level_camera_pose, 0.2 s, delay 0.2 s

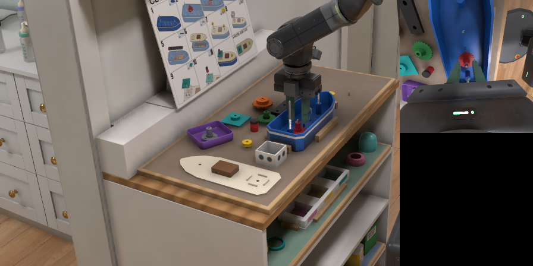R 191 787 1534, 0 100 0, 82 0 -57, 28. Base. Camera 857, -4 47 88, 100 8 0
R548697633500600500582500443028 B500500500

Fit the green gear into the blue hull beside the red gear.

R542691641500600500582500443028
